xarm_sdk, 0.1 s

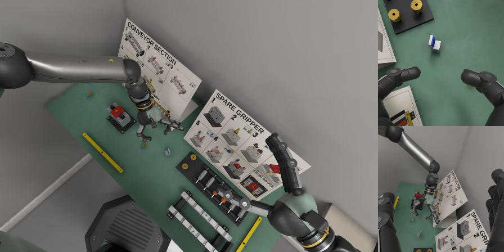R 416 -260 496, 43 90 -7, 87 -39 29, 126, tips 0 -75 145, 23 74 147, 0 74 147, -23 74 147. L 505 8 98, -33 -48 -81, -72 68 -11, 51, tips 0 35 131, 23 -102 130, 0 -34 133, -23 -100 131. Base. Camera 283 -140 888, 38 6 -92, 40 -91 11
right.set_servo_cartesian([416.0, -260.3, 496.2, 103.7, -72.8, 141.4])
right.set_gripper_position(850)
right.move_thumb(0.0, -75.3, 145.1)
right.move_index(23.0, 73.6, 146.7)
right.move_middle(0.0, 73.6, 146.7)
right.move_ring(-23.0, 73.6, 146.7)
left.set_servo_cartesian([505.0, 8.1, 98.0, -172.1, -35.2, -138.0])
left.set_gripper_position(344)
left.move_thumb(0.0, 35.0, 130.8)
left.move_index(23.0, -101.9, 129.7)
left.move_middle(0.0, -33.7, 132.6)
left.move_ring(-23.0, -100.4, 131.2)
base.move(0.0, 0.0, 0.0)

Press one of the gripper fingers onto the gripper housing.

right.set_servo_cartesian([416.1, -261.2, 496.0, 103.4, -72.8, 141.7])
left.set_servo_cartesian([496.1, -36.1, 74.7, -169.7, -41.5, -146.0])
left.set_gripper_position(345)
left.move_thumb(0.0, 34.9, 130.9)
left.move_index(23.0, -102.2, 129.4)
left.move_middle(0.0, -33.8, 132.5)
left.move_ring(-23.0, -103.4, 128.2)
base.move(-0.1, 0.0, 0.0)
